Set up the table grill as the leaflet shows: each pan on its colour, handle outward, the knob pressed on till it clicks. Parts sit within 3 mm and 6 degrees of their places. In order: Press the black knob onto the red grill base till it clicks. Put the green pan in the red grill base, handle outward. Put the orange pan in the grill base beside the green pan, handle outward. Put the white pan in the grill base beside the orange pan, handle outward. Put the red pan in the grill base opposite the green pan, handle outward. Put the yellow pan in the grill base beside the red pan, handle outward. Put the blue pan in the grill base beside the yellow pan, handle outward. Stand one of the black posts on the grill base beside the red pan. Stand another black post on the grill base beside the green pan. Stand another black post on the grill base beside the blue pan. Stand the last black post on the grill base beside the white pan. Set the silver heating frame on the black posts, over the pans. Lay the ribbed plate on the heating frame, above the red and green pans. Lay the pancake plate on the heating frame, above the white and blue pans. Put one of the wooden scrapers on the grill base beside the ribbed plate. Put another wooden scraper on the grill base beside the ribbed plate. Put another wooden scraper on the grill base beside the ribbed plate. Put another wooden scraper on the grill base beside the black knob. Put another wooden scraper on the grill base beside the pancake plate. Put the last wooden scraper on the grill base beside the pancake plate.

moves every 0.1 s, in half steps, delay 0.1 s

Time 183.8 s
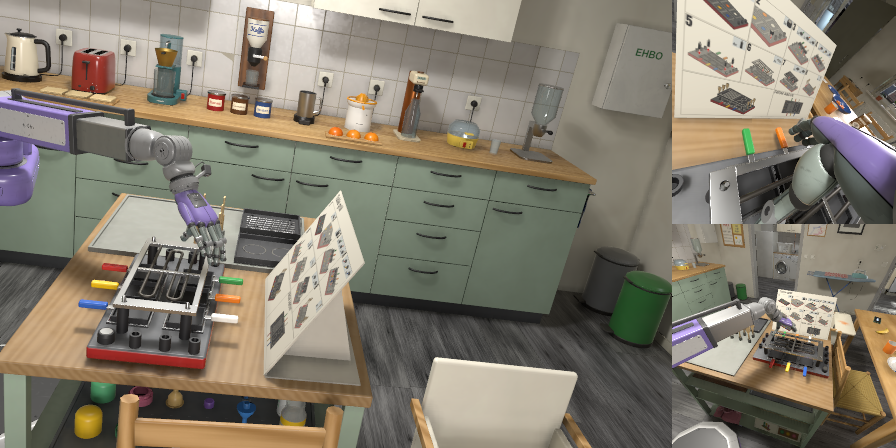C520 R448656585501600503572501431093t515481618i521614613m504614618r488615614l472610592e403608612

R546510595498534501500t500494497i500499501m500500501
R546510598501534502500t500498498
R543510598501532502500t500502500i500501500m500501500
R540510600501528502500t500511503i500496501m500497500
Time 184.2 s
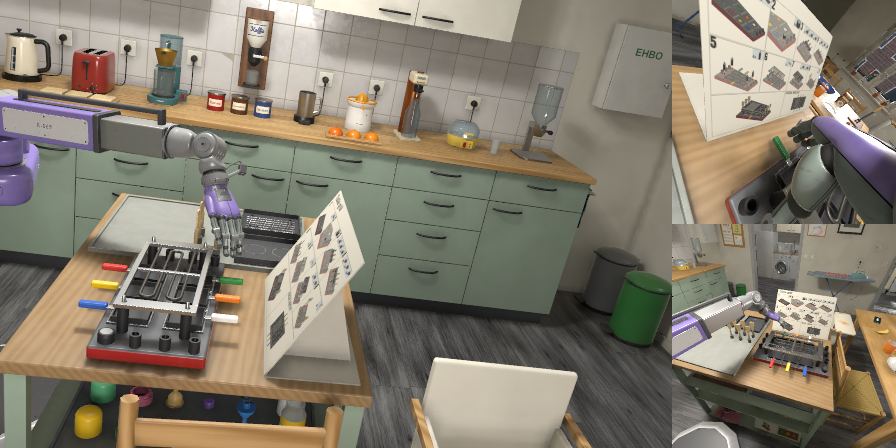C520 R459658606501600502552502414093t515479617i521611615m504613619r488613615l472609593e417610634

R537510600500526500500t500502501i500499500m500500499
R536512602500524500500i500501500
R533512601501522502500m500501500
R529510603501520502500
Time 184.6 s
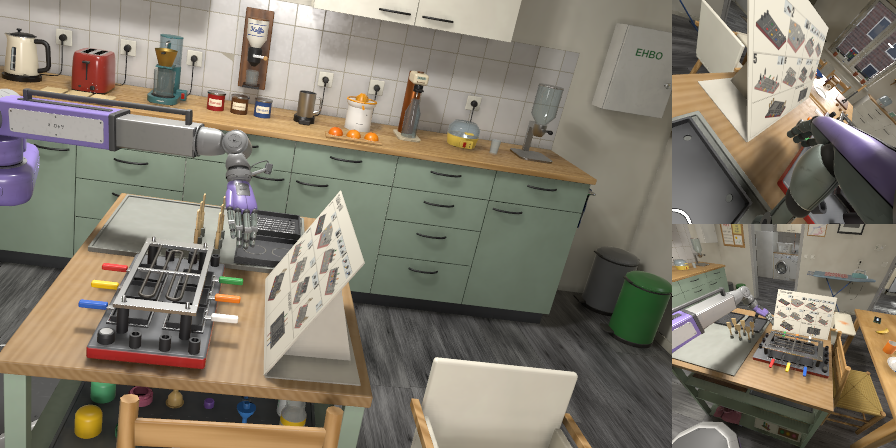C520 R467661628501600502533501406093t515484619i521610615m504612618r488613615l472609593e429612655

R526510602501518502500
R524510604501516502500
R521510603501514502500
R517510605503512500500
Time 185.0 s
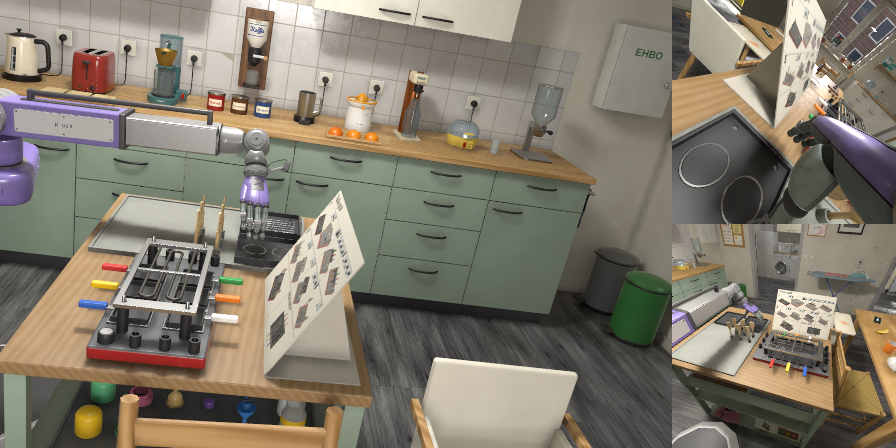C520 R473663650500600502519502402093t515483618i521611615m504612619r488613615l472609593e438614675

R516510603503510500500
R514512604501508502500
R513512606500506500500
R510514606500506500500
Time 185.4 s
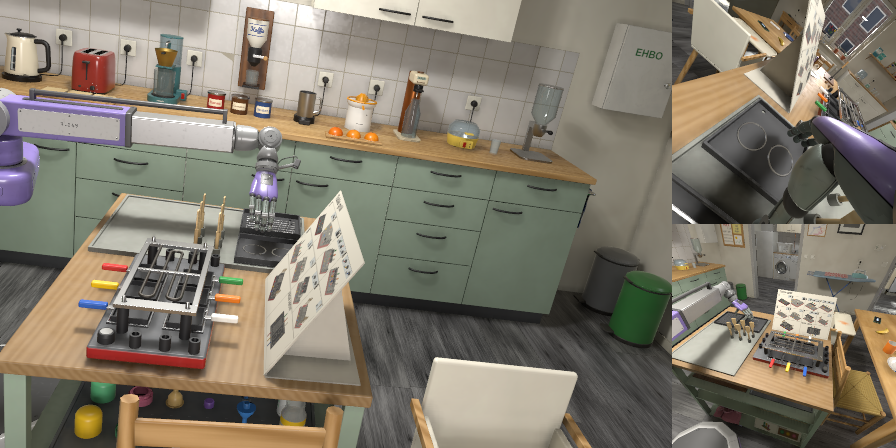C520 R476666673500600502511502401093t515483618i521611615m504612619r488613615l472609593e445616695

R508514607
R507516600503504500500
R506518595
R505522575
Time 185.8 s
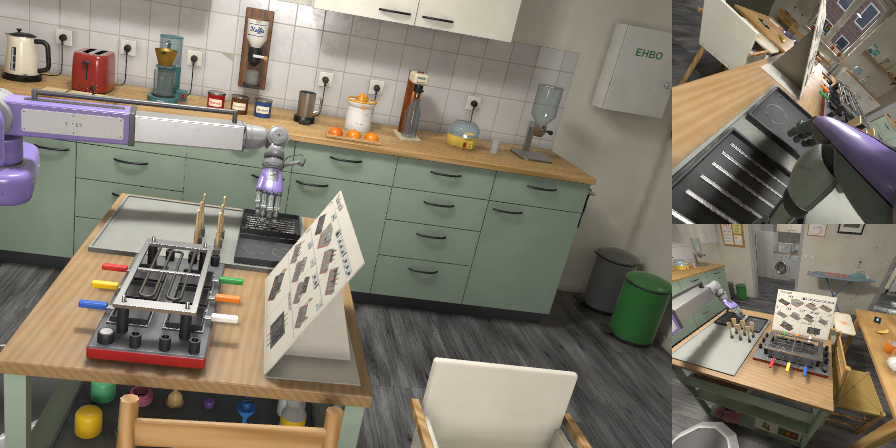C520 R479670695500600502507502400093t515483618i521611615m504612619r488613615l472609593e448619715

R503526543
R500522518
R500510506
hold
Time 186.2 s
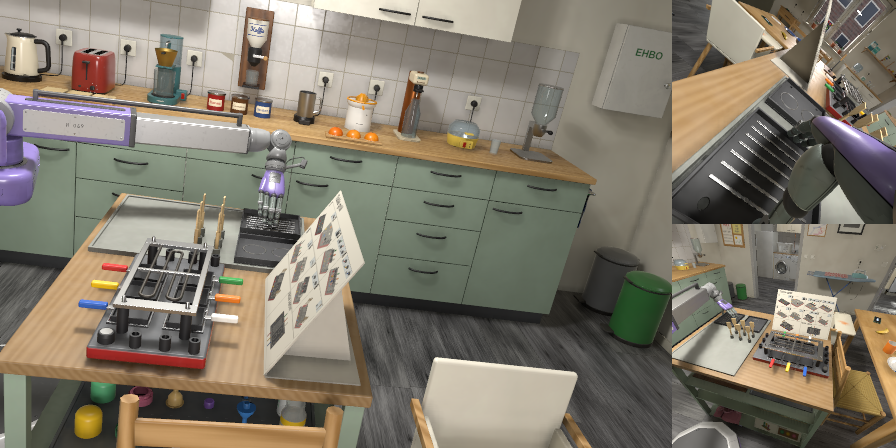C520 R480675707500600503507503400093t515483618i521611615m504612619r488613615l472609593e450624725

hold
hold
hold
R499498496
R498498494
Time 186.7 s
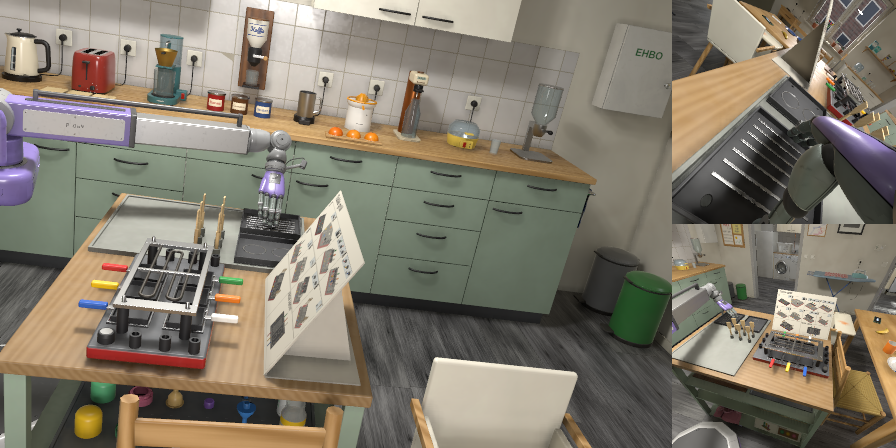C520 R480675707500600503507503400093t515483618i521611615m504612619r488613615l472609593e450624725

hold
hold
hold
R500506497500502500500
R500516497
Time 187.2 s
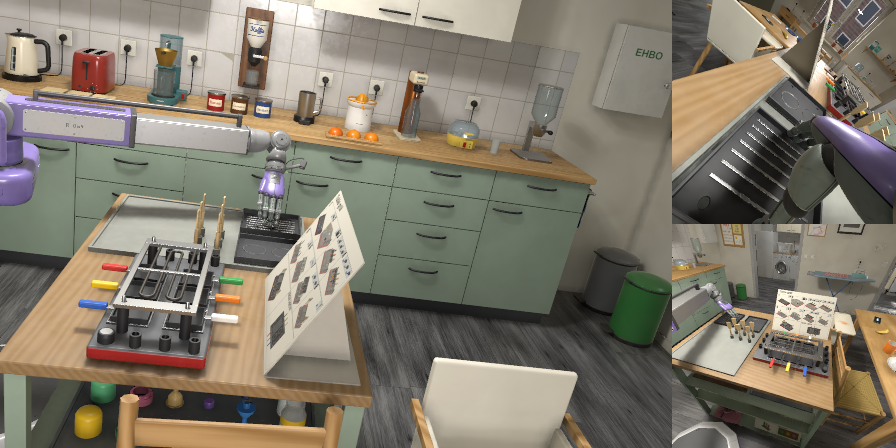C520 R479676706500600503507503400093t515483618i521611615m504612619r488613615l472609593e450624725

R499522498
R497522497t500499499i500500499m500501499
R497516497t499496498i500504497m500504497r500504497l500503497
R499510498t498493497i500507494m500507495r500506495l499506495
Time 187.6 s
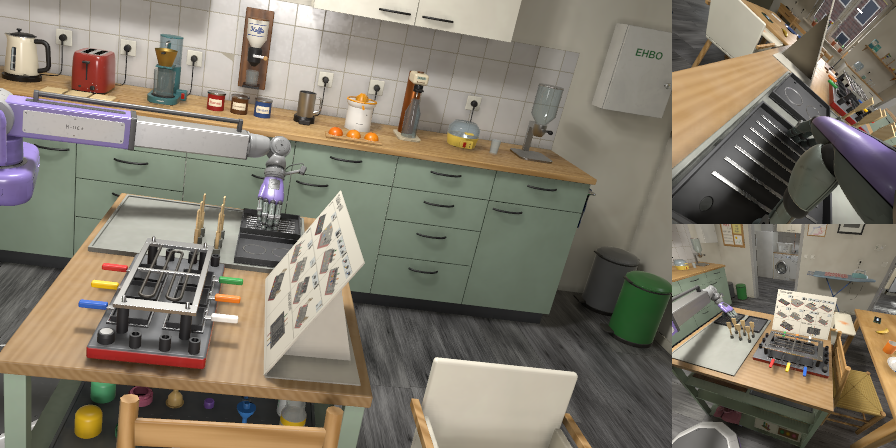C520 R480680706500600503506503400093t515482618i521611615m504614618r488613615l472609593e450628724

R500506500500500500500t499491495i500510492m500507494r500510492l499508493
R499504498t501492493i500508493m500509492l499507493
Rt502494495m500510492
Rt502494495i500503498m500510493r500506497
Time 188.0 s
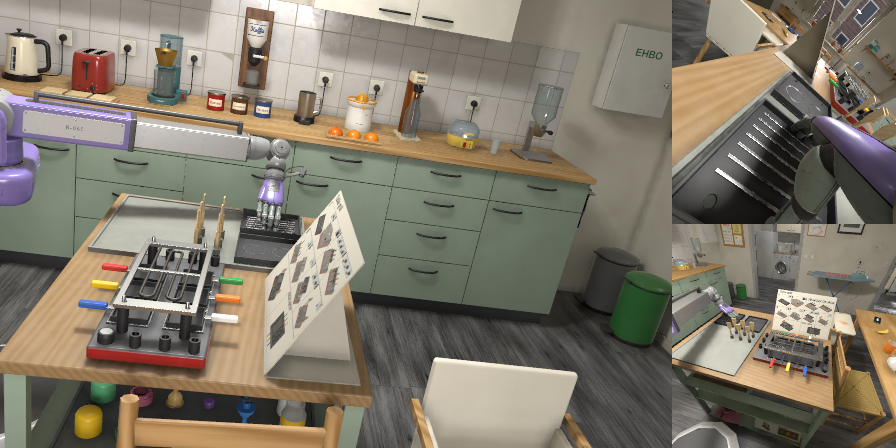C520 R480682706500600502506502400093t511477615i521620607m504621611r488621608l470617585e450630725

Rt506493493i500504498r500505497l500501499
Rt508493493m500510495r500505497
Rt509493493r500505497
Rt515492494m500509496r500504497
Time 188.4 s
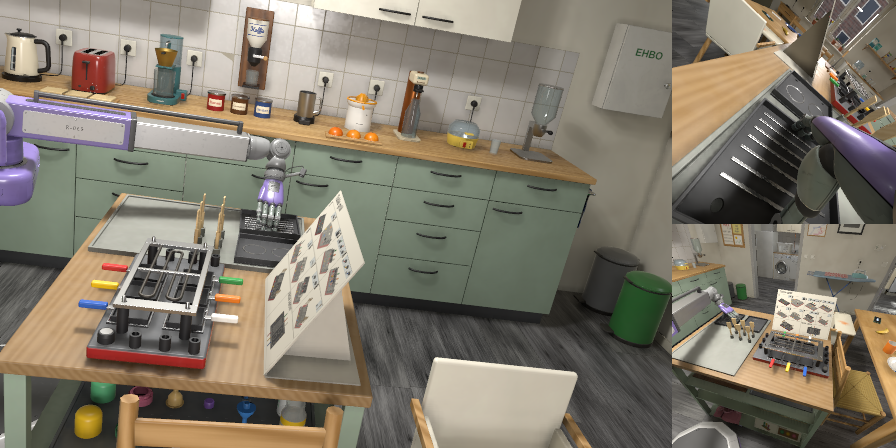C520 R480682706500600503506503400093t505481616i521623606m504624609r488625606l470619584e450629724

Rt514492494i500502499
R499496498t518492494
R499486498t515490492
R499472498t511487491
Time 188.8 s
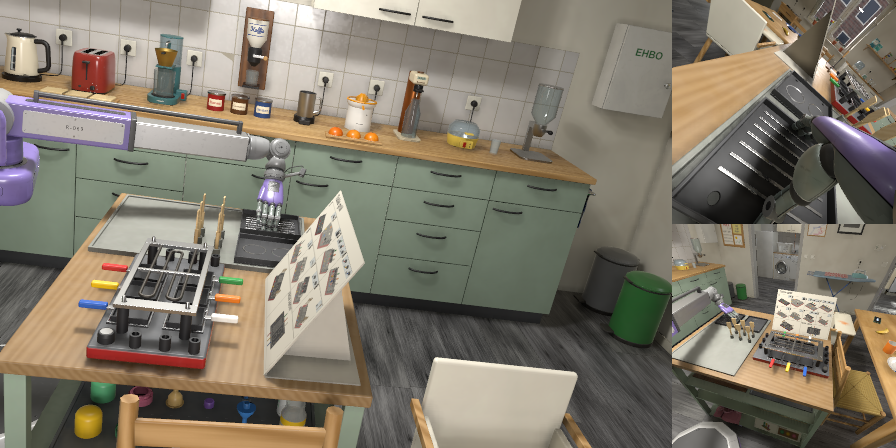C520 R479682706500600503506503400093t517483617i521624606m505624609r488624606l470619584e450629724

R499460498t506485489m499508497r499504497
R499456498t502483488i500499500r499501499
R497448497t495492495m500497502r500498502
R496432493t493497498m500493504r500497502
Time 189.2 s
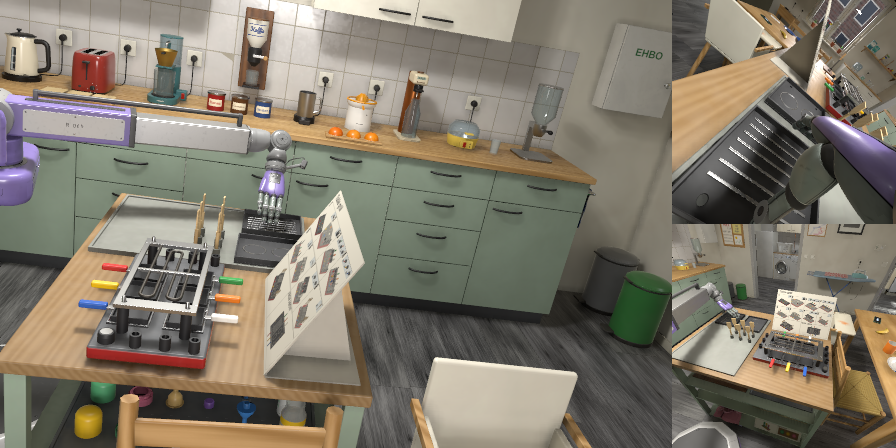C520 R479674706500600503506503400093t523471610i521624605m504632606r487628604l470619584e450624724

R491414481t493500500
R488404468
R481410448
R475418432m500499500
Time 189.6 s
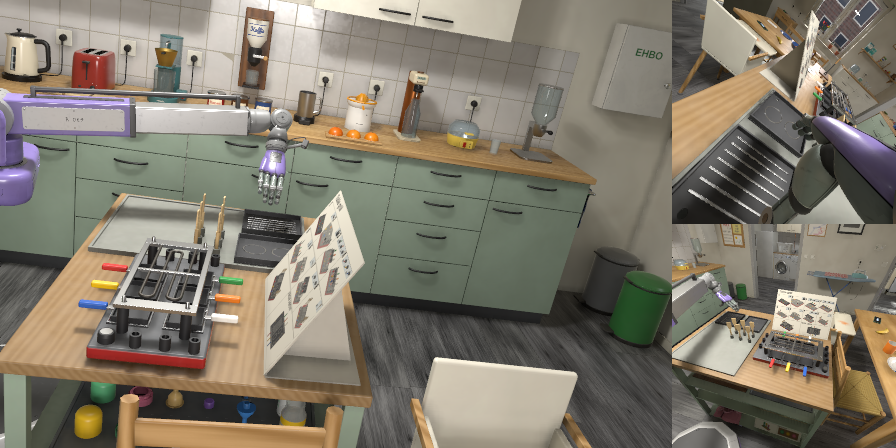C520 R478656701500600503506503400093t515470610i521623605m504625610r487625606l470619584e449609721

R469436419
R464452410
R461470401
R460480397
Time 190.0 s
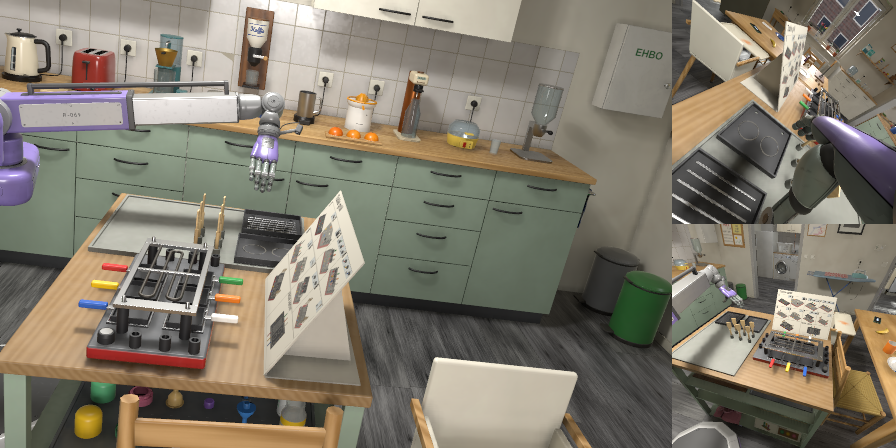C520 R471643684500600503506503400093t515470610i521623605m504624610r487625606l470619584e442597707

R460494397
R460500397
R459502395498500501500
R460504397
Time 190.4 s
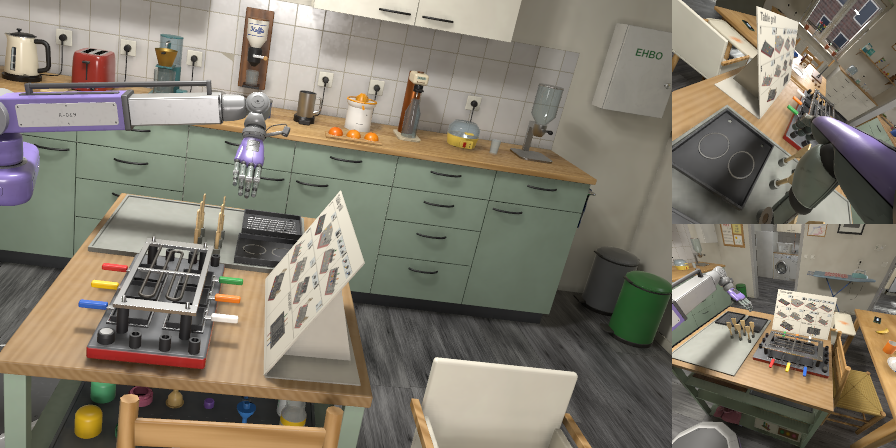C520 R463642661500600503507503400093t515470610i521623605m504624610r487625606l470619584e434595687

R460506397
R460506397500500500500
R459504395
R459504398
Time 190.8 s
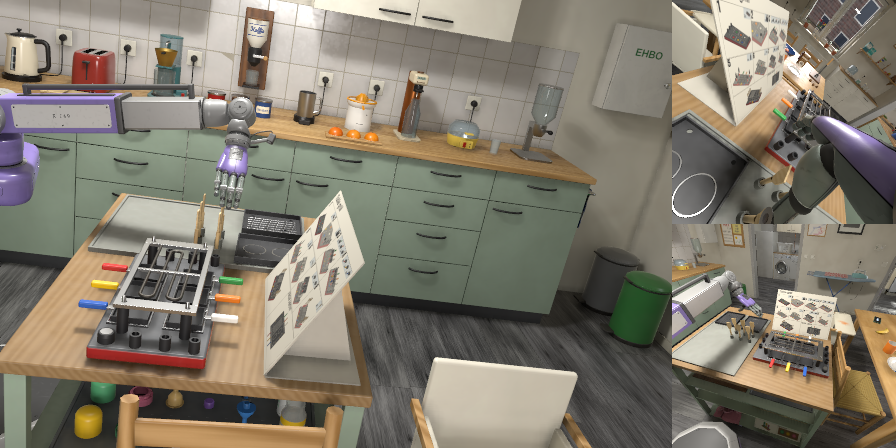C520 R455644639499600503507504400093t515470610i521623605m504624610r487625606l470619584e426597668

R459506398
R460506400498500501500
R461506398
R460506397
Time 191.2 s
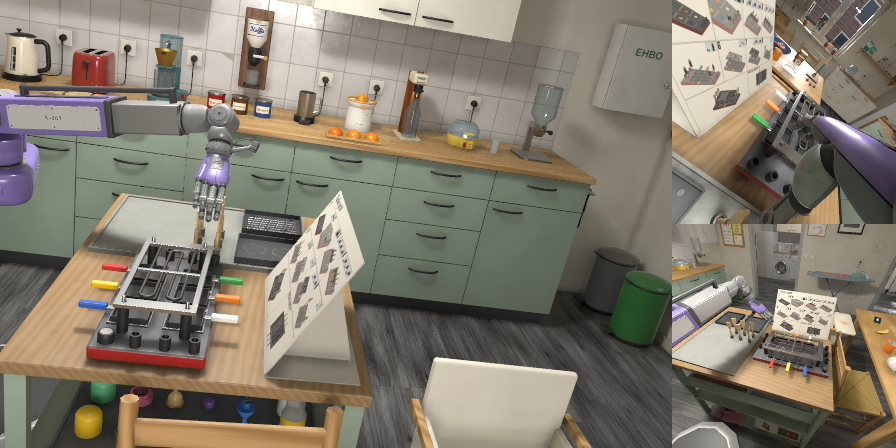C520 R446645617499600503507504400093t515470610i521623605m504624610r487625606l470619584e418598650

R460508397
R460510400
R461512404
R465514411
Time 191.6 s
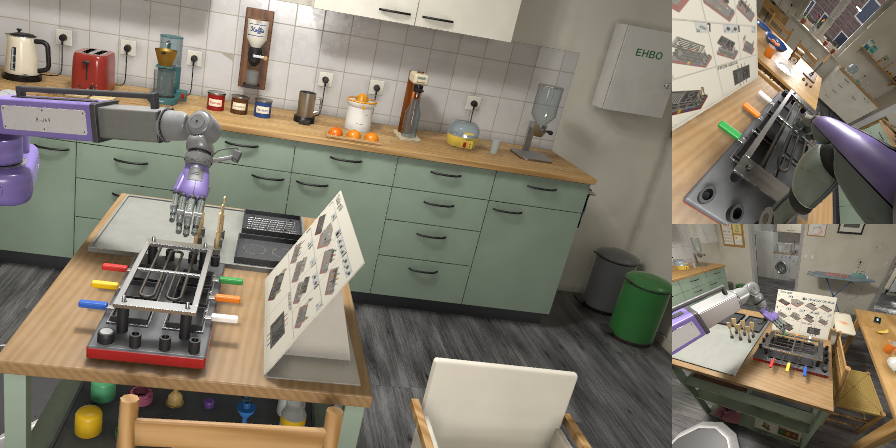C520 R438647595499600503507503400093t515470610i521623605m504624610r487625606l470619584e411600631

R474520437
R485522465
R494514487
R497504497500500500500
